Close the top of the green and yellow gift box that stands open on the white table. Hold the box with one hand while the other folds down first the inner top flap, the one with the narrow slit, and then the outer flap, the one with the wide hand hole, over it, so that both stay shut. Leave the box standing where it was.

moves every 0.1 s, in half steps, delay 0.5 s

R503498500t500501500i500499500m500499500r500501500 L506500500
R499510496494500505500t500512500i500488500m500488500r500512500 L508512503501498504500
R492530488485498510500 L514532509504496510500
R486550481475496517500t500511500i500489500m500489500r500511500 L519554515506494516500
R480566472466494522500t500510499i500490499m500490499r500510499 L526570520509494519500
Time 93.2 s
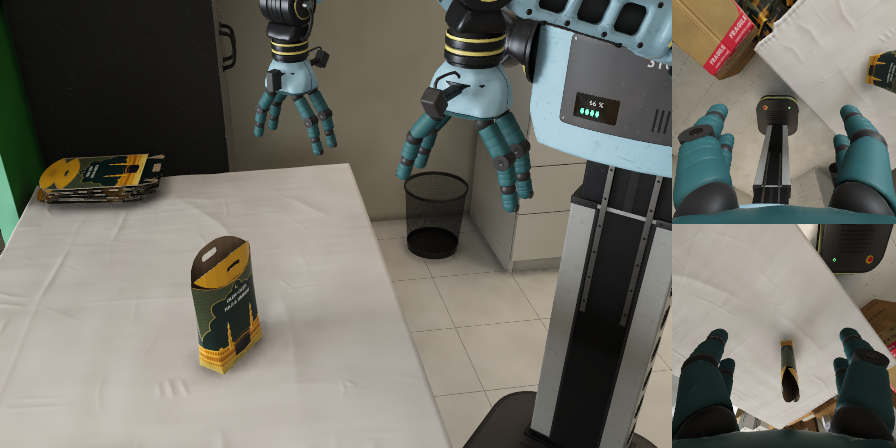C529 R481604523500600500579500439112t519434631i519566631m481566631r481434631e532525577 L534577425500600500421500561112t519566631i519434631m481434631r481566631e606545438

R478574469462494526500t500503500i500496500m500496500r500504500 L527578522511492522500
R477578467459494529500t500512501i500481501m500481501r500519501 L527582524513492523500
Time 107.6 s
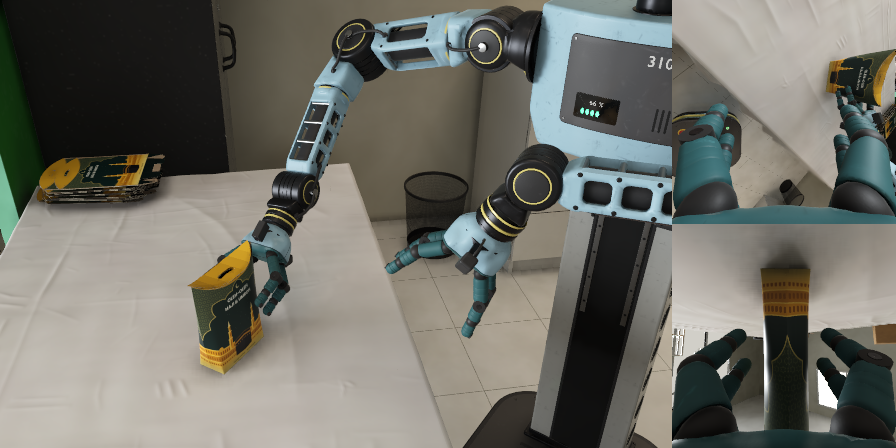C529 R458663490459553426587500452076t519454631i519546631m481546631r481454631e513582578 L532630444452586516425450544112t519566631i519434631m481434631r481566631e631577408

R510484515
hold
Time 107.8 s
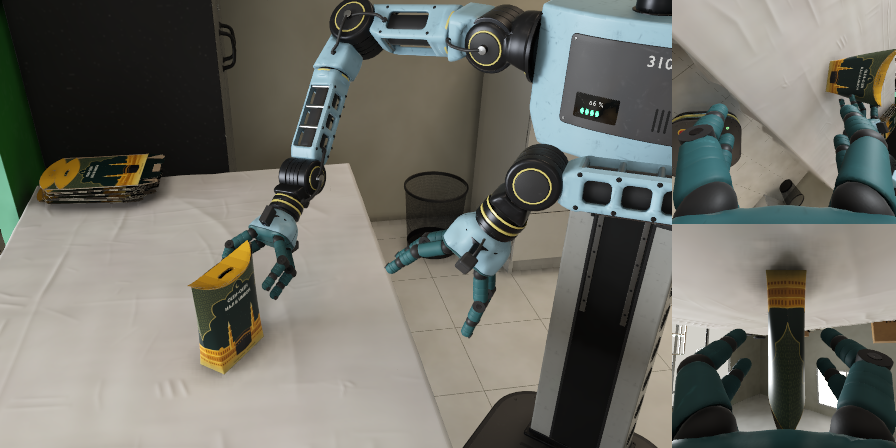C529 R463656498459553426587500451076t519454631i519546631m481546631r481454631e512563578 L533630444452586516425450544112t519566631i519434631m481434631r481566631e631577408

hold
hold
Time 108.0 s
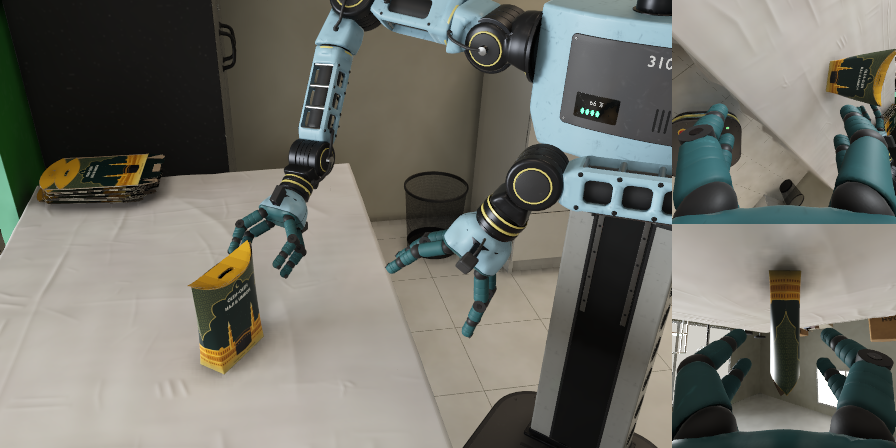C529 R467650504459553426587500451076t519454631i519546631m481546631r481454631e513553577 L533630444452586516425450544112t519566631i519434631m481434631r481566631e631577408

hold
hold
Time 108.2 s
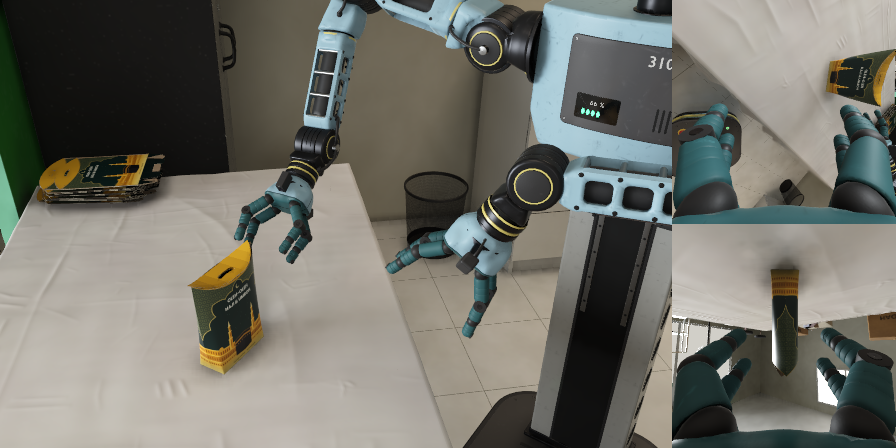C529 R468648507459553426587500451076t519454631i519546631m481546631r481454631e514551576 L533630444452586516425450544112t519566631i519434631m481434631r481566631e631577408

hold
hold
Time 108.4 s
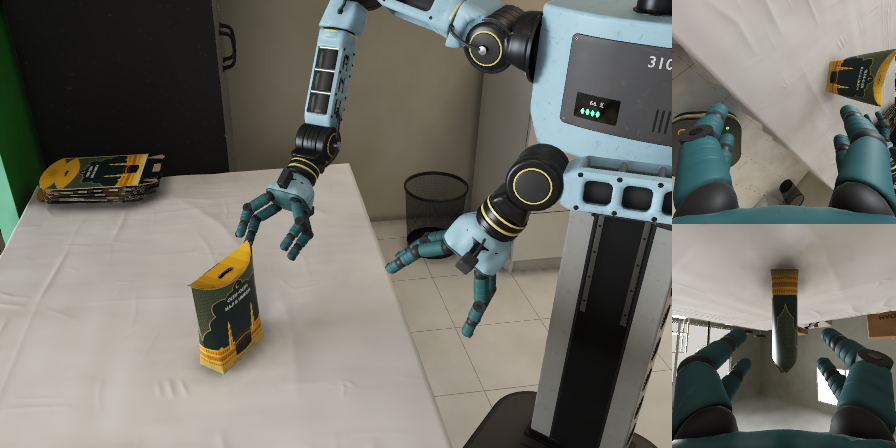C529 R468647507459553426587500452076t519454631i519546631m481546631r481454631e514551576 L532630444452586516425450544112t519566631i519434631m481434631r481566631e631577408

hold
hold
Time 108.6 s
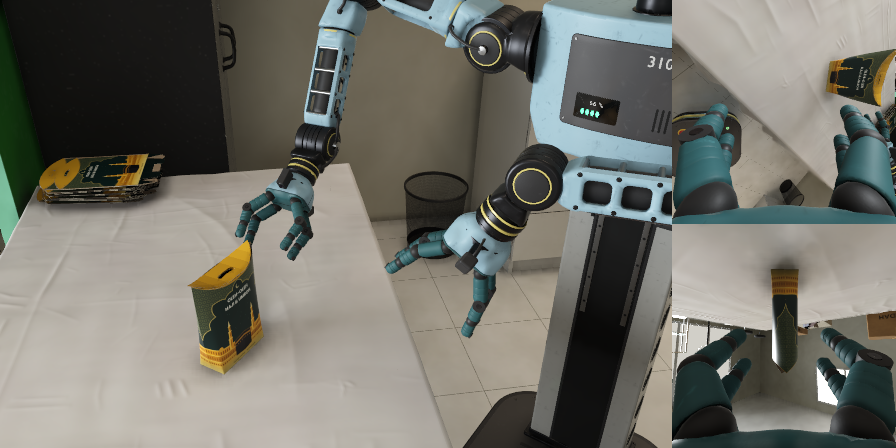C529 R468647507459553426588500452076t519454631i519546631m481546631r481454631e514551576 L533630444452586516425450544112t519566631i519434631m481434631r481566631e631577408

hold
hold
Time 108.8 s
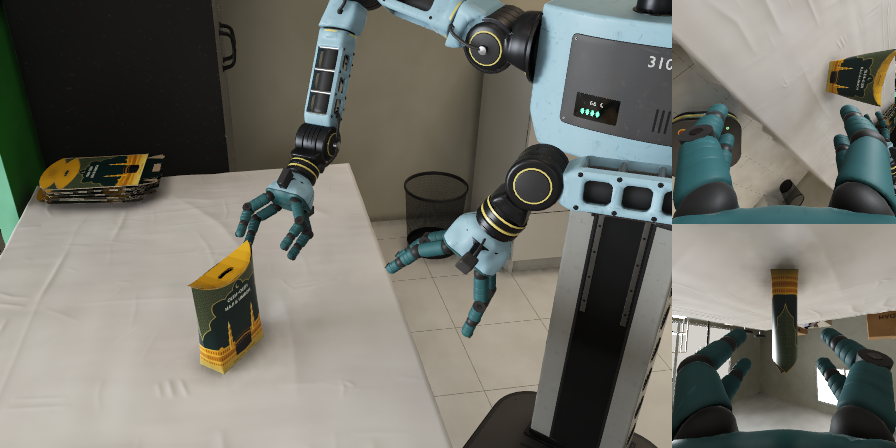C529 R468647507459553426588500452076t519454631i519546631m481546631r481454631e514551576 L533630444452586516425450544112t519566631i519434631m481434631r481566631e631577408

hold
hold
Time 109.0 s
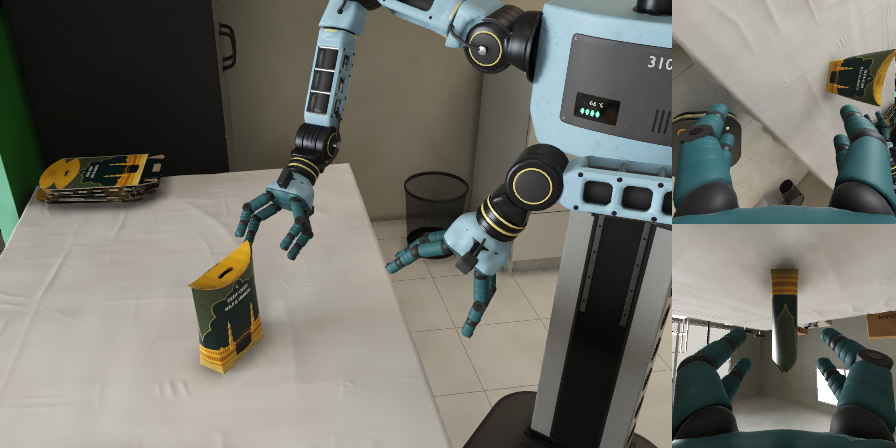C529 R468647507459553426588500452076t519454631i519546631m481546631r481454631e514551576 L533630444452586516425450544112t519566631i519434631m481434631r481566631e631577408

hold
hold
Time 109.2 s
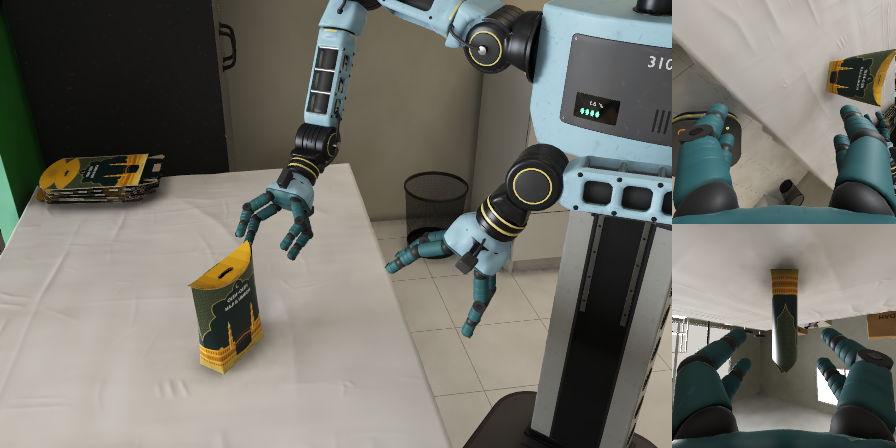C529 R468647507459553426588500452076t519454631i519546631m481546631r481454631e514551576 L533630444452586516425450544112t519566631i519434631m481434631r481566631e631577408

done
